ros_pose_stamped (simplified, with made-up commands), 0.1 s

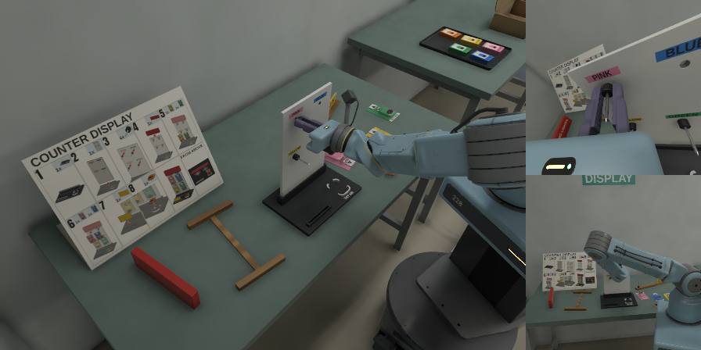R 491 -301 271, 49 -87 1, -85 -48 -22, 14. Base. Camera 897 359 850, -29 -65 -70, -91 41 0
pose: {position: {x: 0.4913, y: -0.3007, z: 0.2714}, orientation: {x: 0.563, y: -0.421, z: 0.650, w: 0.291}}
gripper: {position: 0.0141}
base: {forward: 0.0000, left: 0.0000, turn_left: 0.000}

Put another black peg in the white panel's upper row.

pose: {position: {x: 0.4949, y: -0.3047, z: 0.2714}, orientation: {x: 0.520, y: -0.487, z: 0.642, w: 0.283}}
gripper: {position: 0.0000}
base: {forward: -0.0001, left: -0.0001, turn_left: 0.000}
